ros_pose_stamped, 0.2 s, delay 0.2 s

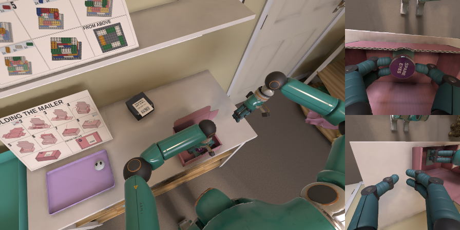R 420 -320 160, -2 34 -94, -2 94 34, 15, tips 0 -17 146, 12 15 146, -12 15 146. L 391 -102 46, -1 0 -100, -2 100 0, 43, tips 0 32 129, 12 -28 130, -12 -29 130. Base. Camera 185 129 891, 45 -19 -87, -41 -91 -1
right_pose: {position: {x: 0.4199, y: -0.3196, z: 0.1596}, orientation: {x: 0.012, y: -0.984, z: -0.175, w: 0.008}}
right_gripper: {position: 0.0149}
right_thumb: {thumb_x: 0.0000, thumb_y: -0.0166, thumb_z: 0.1458}
right_index: {index_x: 0.0115, index_y: 0.0153, index_z: 0.1464}
right_middle: {middle_x: -0.0115, middle_y: 0.0155, middle_z: 0.1465}
left_pose: {position: {x: 0.3915, y: -0.1020, z: 0.0457}, orientation: {x: 0.012, y: -1.000, z: -0.001, w: 0.003}}
left_gripper: {position: 0.0433}
left_thumb: {thumb_x: 0.0000, thumb_y: 0.0318, thumb_z: 0.1292}
left_index: {index_x: 0.0115, index_y: -0.0282, index_z: 0.1300}
left_middle: {middle_x: -0.0115, middle_y: -0.0291, middle_z: 0.1299}
base: {forward: 0.0000, left: 0.0000, turn_left: 0.000}

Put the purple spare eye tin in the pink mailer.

right_pose: {position: {x: 0.4200, y: -0.3195, z: 0.1599}, orientation: {x: 0.012, y: -0.984, z: -0.175, w: 0.007}}
right_gripper: {position: 0.0150}
right_thumb: {thumb_x: 0.0000, thumb_y: -0.0169, thumb_z: 0.1459}
right_index: {index_x: 0.0115, index_y: 0.0151, index_z: 0.1465}
right_middle: {middle_x: -0.0115, middle_y: 0.0158, middle_z: 0.1466}
left_pose: {position: {x: 0.3919, y: -0.1024, z: 0.0166}, orientation: {x: 0.012, y: -1.000, z: 0.001, w: 0.001}}
left_gripper: {position: 0.0286}
left_thumb: {thumb_x: 0.0000, thumb_y: 0.0269, thumb_z: 0.1276}
left_index: {index_x: 0.0115, index_y: -0.0234, index_z: 0.1288}
left_middle: {middle_x: -0.0115, middle_y: -0.0253, middle_z: 0.1289}
base: {forward: -0.0002, left: -0.0001, turn_left: 0.000}
